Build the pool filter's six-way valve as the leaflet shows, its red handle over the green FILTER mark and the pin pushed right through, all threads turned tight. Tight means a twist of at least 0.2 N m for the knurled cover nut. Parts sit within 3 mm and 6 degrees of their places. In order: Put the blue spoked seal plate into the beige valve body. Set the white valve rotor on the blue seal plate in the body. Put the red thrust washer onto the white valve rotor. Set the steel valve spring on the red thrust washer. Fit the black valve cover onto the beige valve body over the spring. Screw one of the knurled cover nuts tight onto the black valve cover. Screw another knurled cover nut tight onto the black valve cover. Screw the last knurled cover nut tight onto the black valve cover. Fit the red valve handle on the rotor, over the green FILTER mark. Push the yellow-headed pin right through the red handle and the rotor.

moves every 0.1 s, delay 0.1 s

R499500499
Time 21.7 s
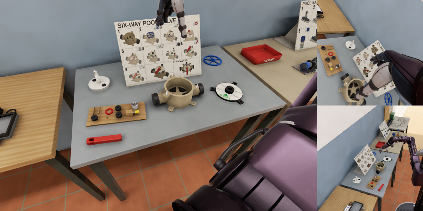C548 R509543357500600500440500580081t513490603i518589604m503590605r489590602l476588586e578513303

R499497499
R499491499e501493500
R499484499e501484500
R499477499e500479500
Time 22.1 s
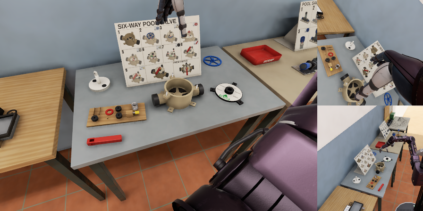C549 R509542357500600500440500580081t513490603i518589604m503590605r489590602l476588586e578514303

R499475499e499479500
R499476499e500480500
R499479500e501481500
R499480500e501481500
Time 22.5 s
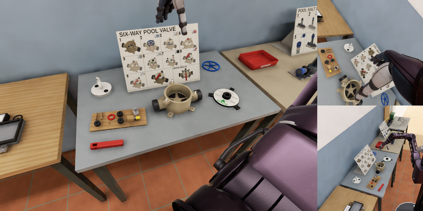C548 R509541357500600500440500580081t513490603i518589604m503590605r489590602l476588586e578514303

R499480499e501481500
R499480499e501481500
R499482499e501482501
R499487499e503485501
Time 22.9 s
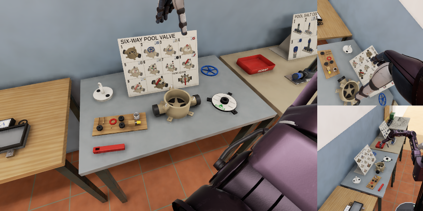C548 R509541357500600500440500580081t513490603i518589604m503590605r489590602l476588586e578514303

R499494499
hold
hold
hold
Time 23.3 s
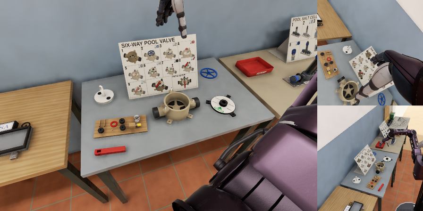C548 R509543357500600500440500580081t513490603i518589604m503590605r489590602l476588586e578513303

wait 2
B502495500
B504488500
B507480500
B509472500
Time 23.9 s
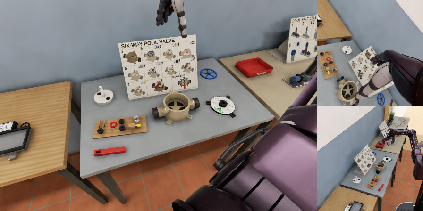C548 R509542357500600500440500580081t513490603i518589604m503590605r489590602l476588586e579513304

B512464500
B514458500
B516454500
B518449500
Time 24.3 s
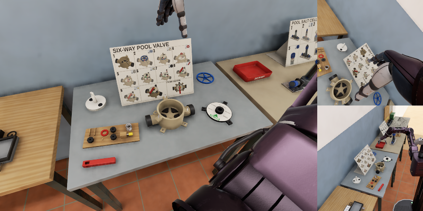C548 R509542357500600500440500580081t513490603i518589604m503590605r489590602l476588586e578513303

B519446500
B519443500
B519442499
B519442499
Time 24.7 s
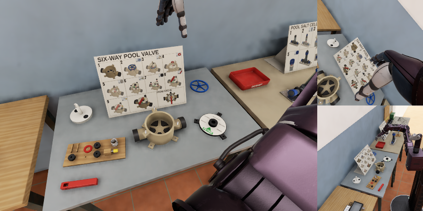C548 R509542357500600500440500580081t513490603i518589604m503590605r489590602l476588586e580513306

B519443500
B518447500
B518449500
B516453500
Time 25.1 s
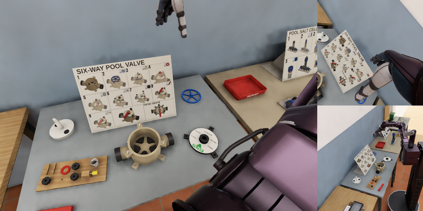C549 R509543357500600500440500580081t513490603i518589604m503590605r489590602l476588586e577513303

B514460500
B511467500
B509473500
B507480500
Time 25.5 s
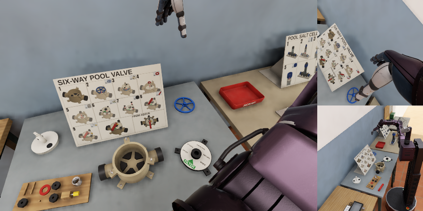C549 R508543357500600500440500580081t513490603i518589604m503590605r489590602l476588586e577513302

B504489500
hold
hold
hold
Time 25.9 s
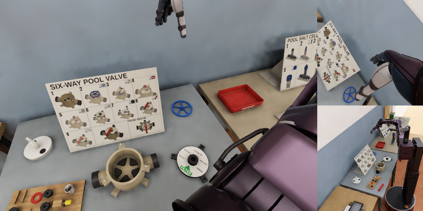C549 R508543357500600500440500580081t513490603i518589604m503590605r489590602l476588586e577513302

hold
hold
hold
hold
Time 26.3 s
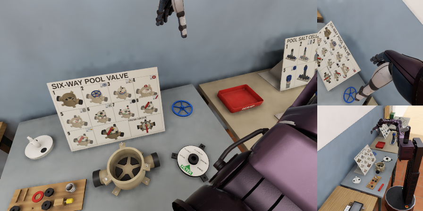C548 R509542357500600500440500580081t513490603i518589604m503590605r489590602l476588586e578513303

hold
hold
Rr500497501
Ri501500500m501500500r500480500l501490505
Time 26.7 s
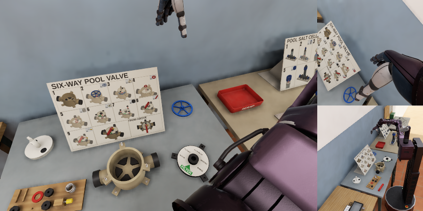C548 R509542357500600500440500580081t513490603i518589604m503590605r489590602l476588586e578513303

Ri502500500r501451484l504464503
Rm502500500r502448462l506447484
Rr502465456l505456462
Rr501489470l502480462
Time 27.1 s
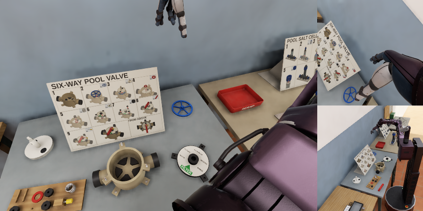C548 R509543357500600500440500580081t513490603i519589604m504590605r490555597l479565592e578513303

Rl501497479
Rl500501493
R500500500r500500498
R503503505500501501500
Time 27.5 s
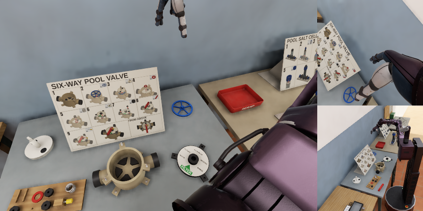C548 R509542357500600500440500580081t513489603i520589604m505590605r491533559l482532552e578513303

R511511517501502503500l500500499
R521523531501503505500r500500498e512526507
R531537542501504507500e515537509
R538555547501505506500e516549510
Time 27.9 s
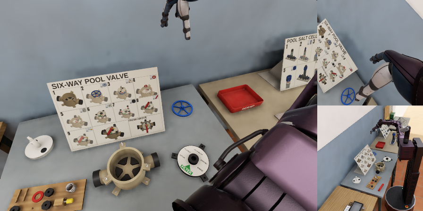C548 R512546363497600501441497581081t513489603i520589604m505590605r491533557l482533551e581519305

R539574547502505504500r500501499e513558511
R536592541501504502500e508564511
R528604530500502499500
R518609518500500495500e495564508
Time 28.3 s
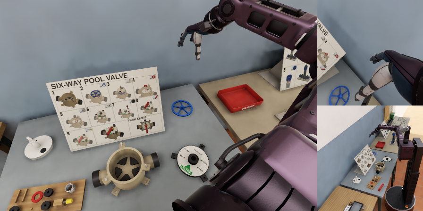C548 R531579384488599502448492585081t513489603i520589604m505590605r491534555l482533550e586543309

R507606506500497494500
R497595496500494493500
R493578490500494494500e486541502
R491556490500495495500e488528501
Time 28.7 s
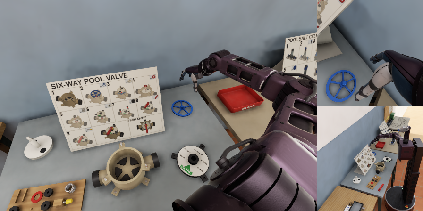C549 R536619389494600500445496583081t513489603i520589604m505590605r491534555l482533550e582569312

R494530493500496497500e492516501
R497512496
hold
R499499499
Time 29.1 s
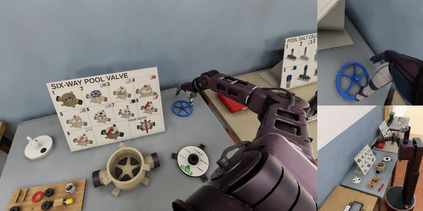C548 R533640386500600499439500579081t513489603i520589604m505590605r491534555l482533550e579578312

hold
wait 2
R499498498
hold
R499499499
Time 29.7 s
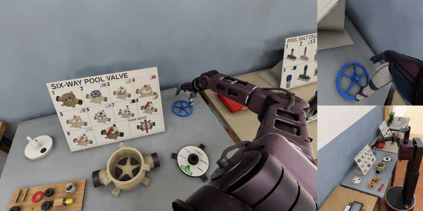C548 R533640386500600500439500579081t513489603i520589604m505590605r491534555l482533550e579577312

hold
hold
R499502499t500505501i500493501m500494500
R498504499t500512501i500485501m500488500
R498505499m500488500
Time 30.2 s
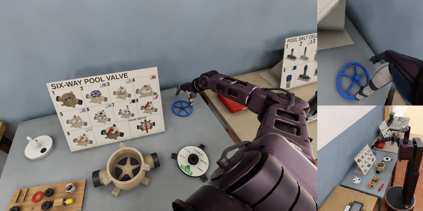C548 R533641386500600500439500579081t513492604i520585605m505587605r491534555l482533550e579578312

R499506499501500499500t500513500i500489500m500488500
R499506499t500512500i500489500m500488500
R499505499t500513500i500488500m500488500
R498505499t500513500i500489500m500488500
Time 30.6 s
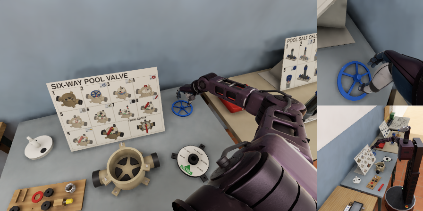C548 R533643386500600500439500579050t513508604i520569606m505571605r491534555l482533550e578579312

R498506499t500504500i500499500m500498500
R499506499t501515497i500494498m500493498r500500498l501500498
R499506499t500503500i500498500m500496500r501500500l501500500
R499505499t500501500i500499500m500499500
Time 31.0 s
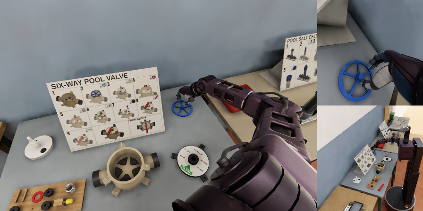C548 R532646386500600500439500579029t513520604i520561605m505562605r491534554l482533550e577581312

R499505499t501510498i499493499m500494499r500500499l500500499
R499503499t500498500i500501500m500499500r499500501l499500500
Rt500510498i500495499m500494499r499500499l500500499
Rt499494501i501503501m500502501r500500501l500500501
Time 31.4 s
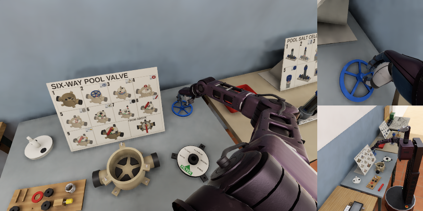C548 R532648386500600500439500579021t513524603i519558605m505558604r492534555l482533549e576583312

hold
R499500499
R499506499
R499512499t500503501i500495500m500495500
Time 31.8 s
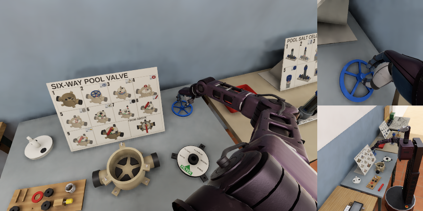C548 R532648386500600500439500579027t513520604i520559605m505560605r492534555l482533550e576583312

R500514499m500495500
R500513499t500504500i500495500m500495500
R499507499t500505500i500495500m500495500
Rt500505500i500495500m500495500
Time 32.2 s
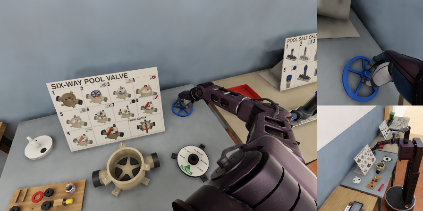C548 R532654386500600500439500579019t513523605i520554605m505555605r492534555l482533550e574586312

Ri500495500m500495500
Rt500505500i500495500m500495500
Rt500503499i499499499m500498499
Rt501509497i499497499m500496498r500500499l500500499
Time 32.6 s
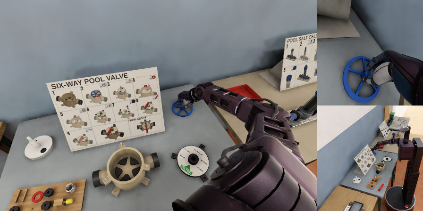C548 R532654386500600500439500579011t513526605i520549606m505550606r492534555l482533550e574587312

Rt501515494i499495497m499494496r500500497l501500498
Rt501515495i499494498
R500498499t501515495i499492497m499492496l501500498
R499489498t501513496m500492497r500500498l501500498
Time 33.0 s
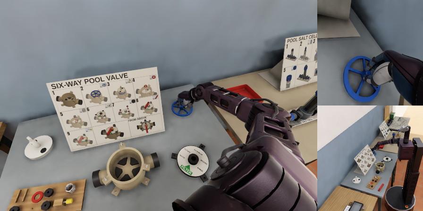C548 R532654386500600500439500579008t513529604i520549605m505550605r492534553l483533548e574587312

R498479494500499500500r500500498
R497470482500495500500t500509497i499496499m500495498r500500498l500500498
R494465470500491500500t501511497i498495499m500494498r500500498l500500498
R492466460500488500500t501513496i498495498m500493497r500500498
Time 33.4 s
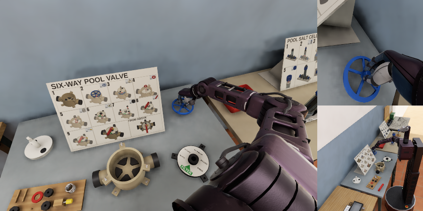C549 R531644381501600501435500576008t513528604i520549605m505550605r492534551l483533546e579580311

R490470455500486500500t501514495i498493498r500500498l500500498
R488471453499485500500r500501498l500501498
R485472453499485500500
R478478457499484500500i499493497
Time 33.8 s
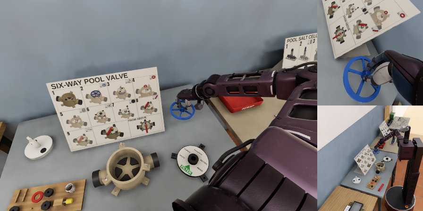C548 R527631362501600501421500561008t513529604i520549605m505550605r492534548l482533544e586554310

R469483461498484501500
R463490462499483501500r499501499l500501500
R460496461499482500500
R458498460499481500500
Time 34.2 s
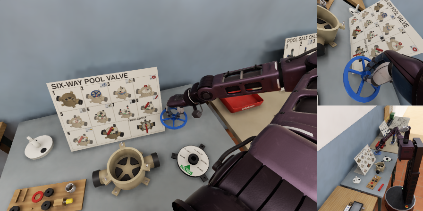C548 R514625345500600501408500539008t512529604i520548605m505550605r492535548l482534543e585545311

R460497461500481500500e499560497
R460497462500482501500
R460497462500482501500
R460498462500482500500
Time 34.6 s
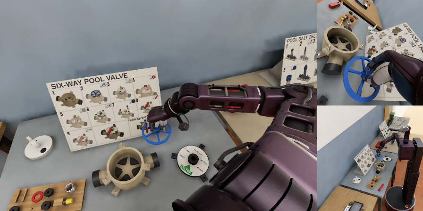C548 R496624329500600501401500512008t512529604i520548605m505550605r491535547l482535543e584570310

R460498463500482500500
R460499463499482500500
R461501462499482500500e457530510
R467507467500484500500e463519509
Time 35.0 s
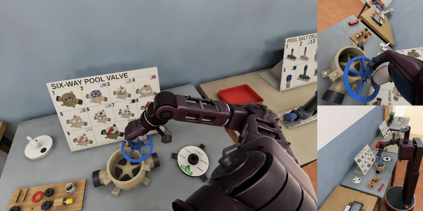C548 R479624313500600500401500485008t512529604i520548605m505550605r491535547l482535543e569591313

R474512474500488500500e472512507
R485516485500493500500e486504504
R494516493e497501500
R499510499
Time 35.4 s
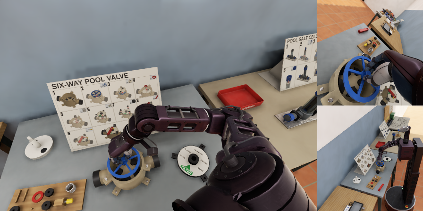C548 R470630304500600501405501470008t512529604i520548605m505550605r491535547l482535543e557597316

R500504499
hold
hold
R500501499500502500500i499494498m499492496r500501499l500500499
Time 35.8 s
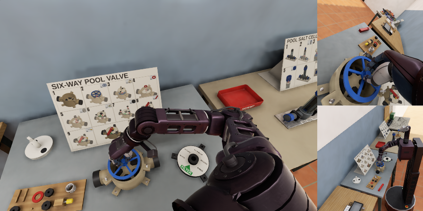C548 R470632303500600501405500470008t512529604i520548605m505550605r491535547l482535543e557597316

R501503499500504500500
R502505499500504500500
R502506498500504500500
R500507499
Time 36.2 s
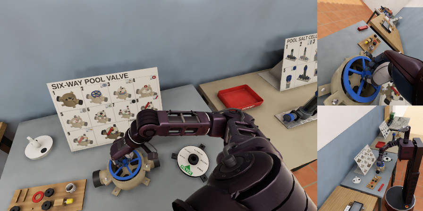C548 R471633303500600500403500474008t512529604i520548605m504550605r491536547l482535542e558598315

R500509499
R500513499
R499517499
R499521499
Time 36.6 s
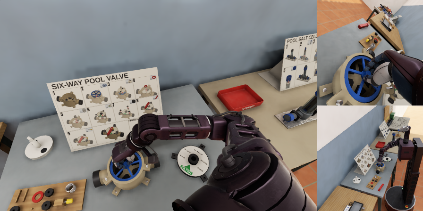C548 R471638303500600500403500476008t512529604i520548605m504550605r491536547l482535542e559599313

R499522499
R500518499
R500511500
R499505500
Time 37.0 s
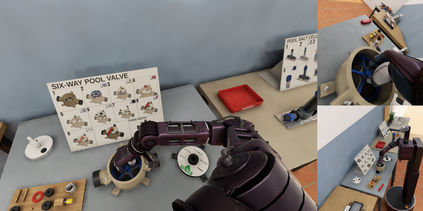C548 R471646303500600500403500476008t512529604i520548605m504550605r491536547l482535542e559602311

hold
hold
hold
R500499499500502500500
R500499498500504500500t499510497i499497499m500493497
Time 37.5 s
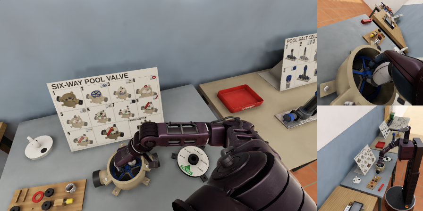C548 R471647303500600500403500476007t513529604i520547605m504550605r491536547l482535542e559602310

R500499499500503500500t500503499i500499500m500498499
R499499499t500499500i500501500m500501500
Rt500497500i500503500m500503500
Rt500495500i500505500m500505500
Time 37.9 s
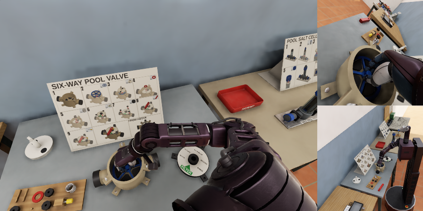C548 R471647303500600500402500480009t513528604i521548605m504551605r491536547l482535542e559603310

Rt500492500i501510500m501508500r500499503l501498502
Ri500509500m501506500l500499504
Ri499506500m501503500r500498506
Rr500499503l500500505
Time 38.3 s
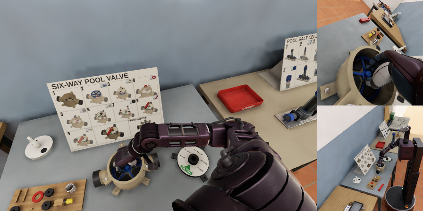C548 R471647303500600500402500480021t513523604i521555605m504557605r491535548l482534543e559603310

hold
R500501500r500500502l501499503
Rl500500501
Rl501500501
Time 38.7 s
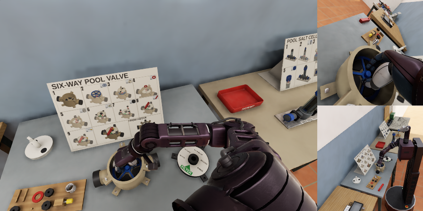C548 R471647303500600500402500479026t513520604i520559605m505559605r491534552l482533549e559603310

R499500499r500500502
hold
R499495499
R500487499r500500501
R499476501
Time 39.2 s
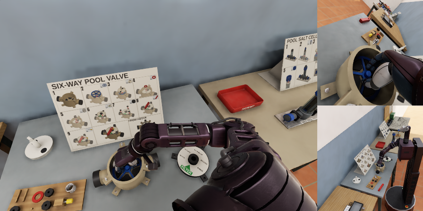C548 R471647303500600500402500479027t513520604i520559605m505559605r492534555l482533550e559603310

R497465503500501500500
R492463511500504500500
R486471523500507500500
R481478533500510500500
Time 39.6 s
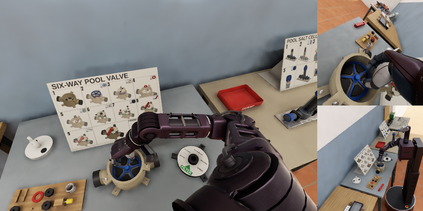C548 R470633306500600501402500482027t513520604i520559605m505559605r492534555l482533550e558599314

R478485539500512499500
R478491540500512500500
R478497538500512500500
R481500533501510500500
